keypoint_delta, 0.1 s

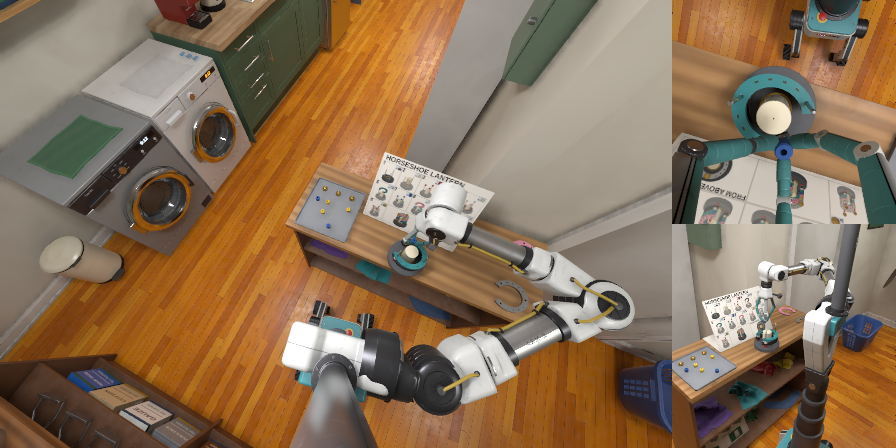R 279 835 315, -1 100 1, -79 -1 61, 14, tips 0 -13 199, 11 6 199, -13 7 199. Base. Camera 1014, 0 91 42, 100 0 0

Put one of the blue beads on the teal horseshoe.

R550503467491500507513501490t500505499i492496498m507496497
